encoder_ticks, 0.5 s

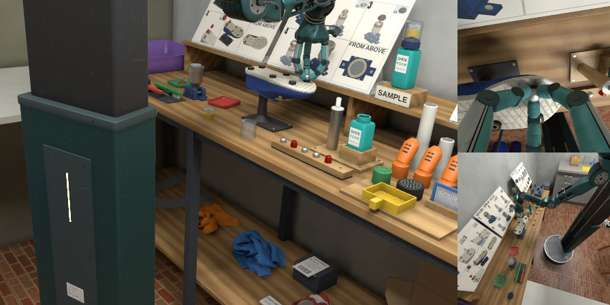R joints 20 37 65 29 -78 129, 598 -143 179, -5 -3 -100, -86 -52 5, 11, tips 0 -13 152, 12 7 152, -13 7 152. Torso joints 830. Base. Camera -748 -641 504, 81 45 -38, 50 -86 6
2278,2473,2782,2374,1157,3512,11,0,-13,152,12,7,152,-13,7,152,830,0,0,2048

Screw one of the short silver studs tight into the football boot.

2238,2400,2909,2136,1283,3963,8,0,7,140,-13,-7,133,13,-7,134,830,0,0,2048
